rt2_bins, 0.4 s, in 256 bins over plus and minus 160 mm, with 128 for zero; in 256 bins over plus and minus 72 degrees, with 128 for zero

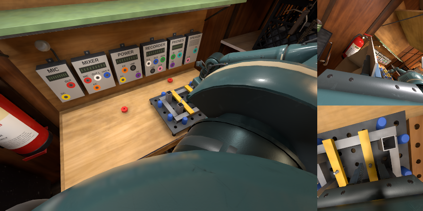R 256 -570 91, 18 -7 -98, -33 -94 0, 38. L 293 539 408, 70 -71 -1, -62 -62 48, 3. Base. Head -49 48. Camera 81 -59 551, 44 -50 -74, -75 -66 0

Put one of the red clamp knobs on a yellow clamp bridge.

0 166 144 161 123 134 159 167 128 128 128 128 128 128 254 128 128 128 128 128
